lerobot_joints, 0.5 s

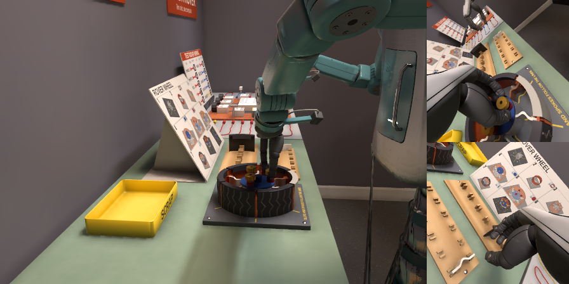R joints -12 47 19 125 57 -72 -5, 381 -375 108, 0 0 -100, 94 34 0, 24, tips 15 27 124, 24 66 125, 6 66 125. L joints 101 31 -127 109 85 -19 -3, 403 53 80, 0 1 -100, -17 98 1, 28, tips 15 -25 124, 24 -68 126, 6 -68 125. Torso joints 340. Base. Camera 421 888 387, 13 -95 -27, -99 -13 -2
{"right_j1.pos": -12.0, "right_j2.pos": 47.4, "right_j3.pos": 19.0, "right_j4.pos": 124.7, "right_j5.pos": 56.8, "right_j6.pos": -71.8, "right_j7.pos": -5.2, "right_grip.pos": 25, "right_thumb_x.pos": 14.5, "right_thumb_y.pos": 27.2, "right_thumb_z.pos": 123.9, "right_index_x.pos": 23.6, "right_index_y.pos": 65.9, "right_index_z.pos": 125.0, "right_middle_x.pos": 6.1, "right_middle_y.pos": 66.3, "right_middle_z.pos": 124.9, "left_j1.pos": 101.0, "left_j2.pos": 30.9, "left_j3.pos": -127.2, "left_j4.pos": 108.8, "left_j5.pos": 84.8, "left_j6.pos": -19.5, "left_j7.pos": -3.3, "left_grip.pos": 29, "left_thumb_x.pos": 14.5, "left_thumb_y.pos": -25.2, "left_thumb_z.pos": 124.2, "left_index_x.pos": 23.8, "left_index_y.pos": -68.3, "left_index_z.pos": 125.6, "left_middle_x.pos": 5.8, "left_middle_y.pos": -67.7, "left_middle_z.pos": 125.3, "t1.pos": 340.2, "forward.pos": 0.0, "left.pos": 0.0, "turn_left.pos": 0.0}

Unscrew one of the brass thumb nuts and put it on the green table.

{"right_j1.pos": -12.0, "right_j2.pos": 47.4, "right_j3.pos": 19.0, "right_j4.pos": 124.6, "right_j5.pos": 56.8, "right_j6.pos": -71.7, "right_j7.pos": -5.3, "right_grip.pos": 25, "right_thumb_x.pos": 14.6, "right_thumb_y.pos": 27.0, "right_thumb_z.pos": 124.0, "right_index_x.pos": 23.6, "right_index_y.pos": 66.2, "right_index_z.pos": 125.0, "right_middle_x.pos": 6.1, "right_middle_y.pos": 66.2, "right_middle_z.pos": 124.8, "left_j1.pos": 86.1, "left_j2.pos": 30.9, "left_j3.pos": -105.5, "left_j4.pos": 94.7, "left_j5.pos": 113.2, "left_j6.pos": -47.4, "left_j7.pos": -61.5, "left_grip.pos": 29, "left_thumb_x.pos": 14.0, "left_thumb_y.pos": -24.8, "left_thumb_z.pos": 124.6, "left_index_x.pos": 23.8, "left_index_y.pos": -67.9, "left_index_z.pos": 125.5, "left_middle_x.pos": 5.8, "left_middle_y.pos": -67.6, "left_middle_z.pos": 125.3, "t1.pos": 340.6, "forward.pos": 0.1, "left.pos": 0.0, "turn_left.pos": 0.0}
